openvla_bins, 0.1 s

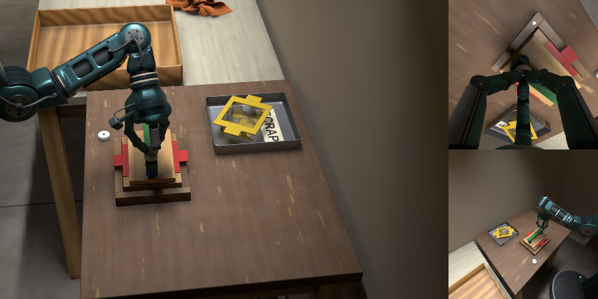R -162 -5 1444, -2 76 65, -35 -61 71, 10, tips 0 -14 153, 11 6 152, -11 6 152. Base. Camera 1061, 2 -77 -64

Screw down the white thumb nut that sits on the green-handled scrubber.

128 128 128 129 97 102 22 128 128 128 128 129 129 128 128 128 128 128 128
